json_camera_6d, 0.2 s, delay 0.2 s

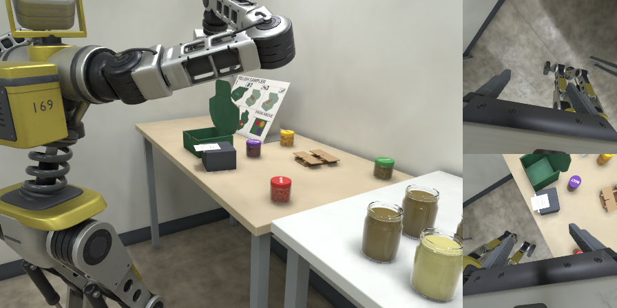R -58 -244 1002, -10 73 68, 97 -8 23, 110. L -628 -213 1174, 0 95 32, 90 14 -42, 110. Base. Camera 1250, 0 -95 -32
{"right": {"position": [-0.058, -0.244, 1.002], "rotation": [-0.220, -0.680, 0.700, 0.970, -0.077, 0.230], "gripper": 0.110}, "left": {"position": [-0.628, -0.213, 1.174], "rotation": [0.444, -0.290, 0.848, 0.896, 0.140, -0.421], "gripper": 0.110}, "base": [0.000, 0.000, 0.000]}

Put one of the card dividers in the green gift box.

{"right": {"position": [-0.057, -0.244, 1.001], "rotation": [-0.212, -0.680, 0.701, 0.972, -0.075, 0.222], "gripper": 0.110}, "left": {"position": [-0.627, -0.213, 1.174], "rotation": [0.443, -0.289, 0.848, 0.896, 0.141, -0.420], "gripper": 0.110}, "base": [0.019, 0.000, -0.006]}
